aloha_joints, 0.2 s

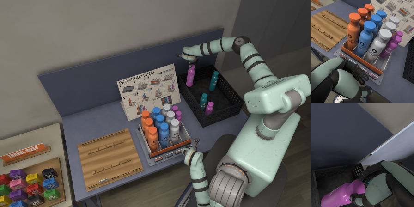R joints 93 60 -117 74 -126 92 -83, 532 -448 324, 1 0 -100, -1 -100 0, 27, tips 13 19 104, 20 59 105, 5 59 105. L joints -11 11 -36 139 48 -108 118, 234 13 238, -17 -78 -61, -80 -26 55, 13, tips 13 -27 104, 20 -52 106, 6 -52 105. Torso joints 441. Base. Camera 48 576 1348, 38 -49 -79, -80 -60 -1
[-0.195, 0.199, -0.635, 2.428, 0.834, -1.887, 2.053, 0.16, 0.013, -0.027, 0.104, 0.020, -0.052, 0.106, 0.006, -0.052, 0.105, 1.632, 1.056, -2.036, 1.287, -2.197, 1.614, -1.451, 0.34, 0.013, 0.019, 0.104, 0.020, 0.059, 0.105, 0.005, 0.059, 0.105, 0.441, 0.000, 0.000, 0.000]

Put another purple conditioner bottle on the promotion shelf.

[-0.196, 0.199, -0.636, 2.428, 0.833, -1.887, 2.053, 0.15, 0.013, -0.027, 0.104, 0.020, -0.052, 0.106, 0.006, -0.052, 0.105, 1.672, 0.998, -2.039, 1.363, -2.132, 1.867, -1.208, 0.16, 0.015, 0.043, 0.097, 0.018, 0.047, 0.102, 0.005, 0.046, 0.100, 0.441, 0.000, 0.000, 0.000]
